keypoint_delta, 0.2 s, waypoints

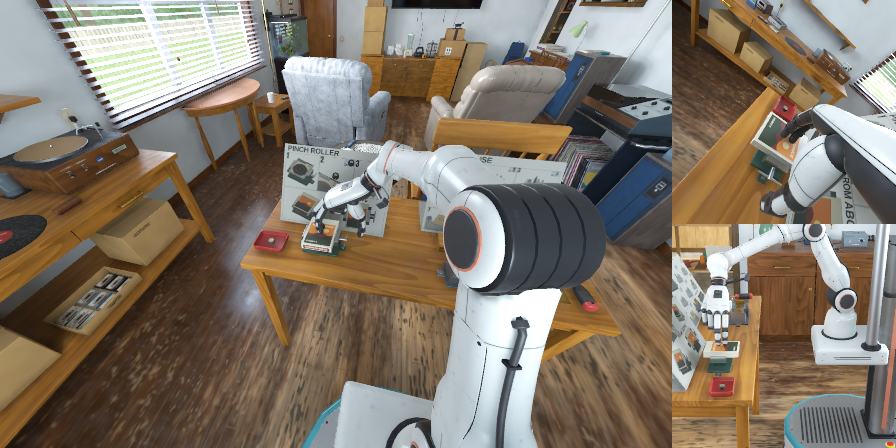R 15 553 559, 0 100 1, -98 0 21, 111, tips 21 0 176, 34 133 178, 9 133 178, -14 57 94, -30 55 84. Camera 658, 0 69 73, 100 0 0

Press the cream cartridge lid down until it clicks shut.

R500512500507498499498500502t500499500i500501500m500501500r500500500l500500500
